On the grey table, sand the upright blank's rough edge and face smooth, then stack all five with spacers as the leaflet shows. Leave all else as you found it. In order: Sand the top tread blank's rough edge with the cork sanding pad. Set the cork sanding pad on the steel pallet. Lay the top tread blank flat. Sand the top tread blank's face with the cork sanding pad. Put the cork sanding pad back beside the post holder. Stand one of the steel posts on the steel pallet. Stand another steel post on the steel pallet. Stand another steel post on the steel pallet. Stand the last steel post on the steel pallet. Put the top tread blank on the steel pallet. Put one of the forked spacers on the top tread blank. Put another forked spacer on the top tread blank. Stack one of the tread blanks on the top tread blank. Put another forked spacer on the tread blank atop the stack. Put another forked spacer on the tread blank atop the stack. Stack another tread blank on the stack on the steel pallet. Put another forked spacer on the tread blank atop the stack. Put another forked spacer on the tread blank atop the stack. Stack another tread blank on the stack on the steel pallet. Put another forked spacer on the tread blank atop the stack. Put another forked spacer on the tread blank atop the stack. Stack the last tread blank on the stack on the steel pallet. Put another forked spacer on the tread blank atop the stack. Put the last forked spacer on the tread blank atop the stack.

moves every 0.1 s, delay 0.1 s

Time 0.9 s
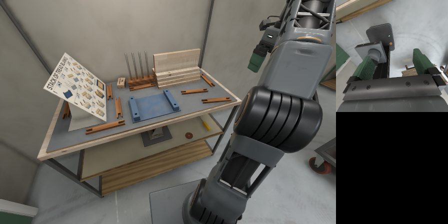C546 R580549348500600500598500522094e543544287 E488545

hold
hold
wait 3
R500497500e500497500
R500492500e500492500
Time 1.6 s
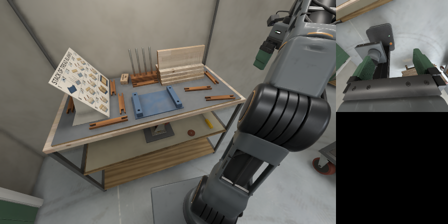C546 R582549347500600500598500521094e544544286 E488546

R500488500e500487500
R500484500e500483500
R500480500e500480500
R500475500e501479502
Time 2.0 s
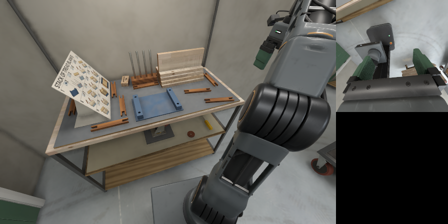C546 R582549347500600500598500521094e544545286 E488546

R500473500e502480503
R500475500e501479502
R500477500e500478500
R500478500e500478500
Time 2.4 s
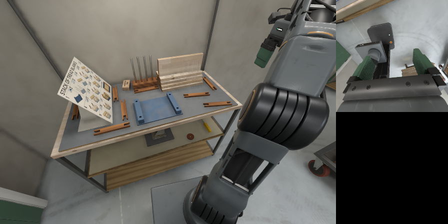C546 R582548347500600500598500521094e544545287 E488546

R500478500e500478500
R500478500e500478500
R500477500e500478500
R500477500e500478500
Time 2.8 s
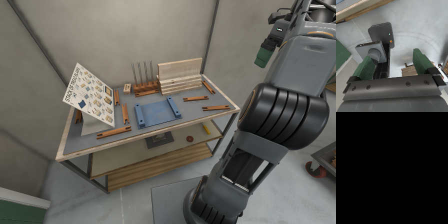C546 R582548347500600500598500521094e544545287 E488546

R500477501e500478500
R500477501e500478500
R500477500e500477500
R500477500e500477499
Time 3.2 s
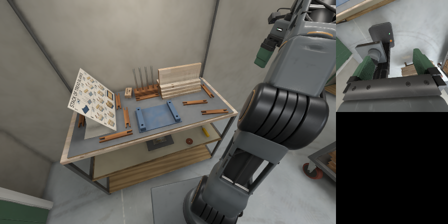C546 R582548347500600500598500521094e544545287 E488546

R500477500e500477500
R500477500e500477500
R500478500e500478500
R500477500e500478500
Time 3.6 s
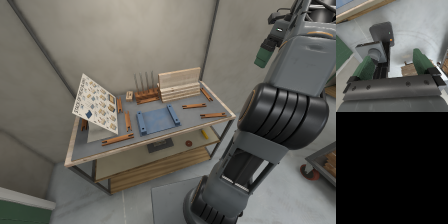C546 R582548347500600500598500521094e544545287 E488546

R500477500e500478500
R500477500e500477500
R500478500e500478500
R500477500e500478500
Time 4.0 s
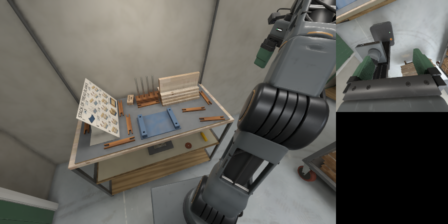C546 R582548347500600500598500521094e544545287 E488546

R500478500e500477499
R500482500e498477497
R500487500e498481497
R500492500e499488498
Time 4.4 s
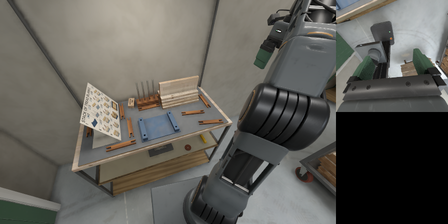C546 R582549347500600500598500521094e544545286 E488546

R500496500
hold
hold
B500500502
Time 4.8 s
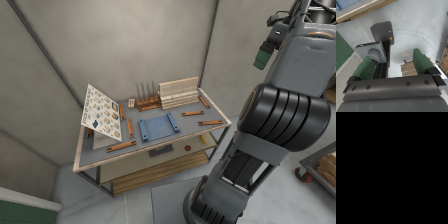C546 R582549347500600500598500521094e543543286 E488546

B501500509
B502500520
B503500532
B503500543
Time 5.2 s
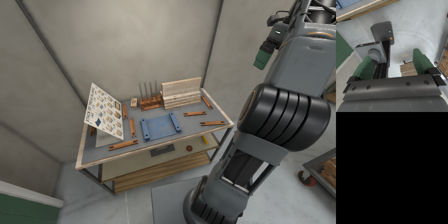C546 R582549347500600500598500521094e544543286 E488546

R499499500 B504500552
B505500561
R499500501 B506500567
B506500573
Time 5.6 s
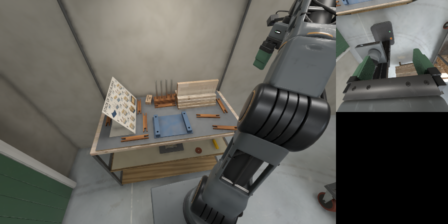C546 R581549347500600500598500521094e544543285 E488546

B506501578
B507501581
B507501582
B507501580
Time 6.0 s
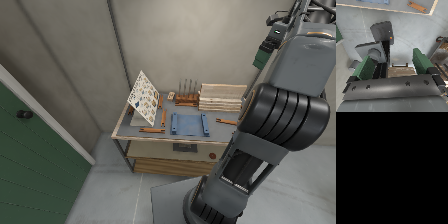C546 R581549347500600500598500521094e545543285 E488546

B507501578
B506501575
B506500569
B505500562
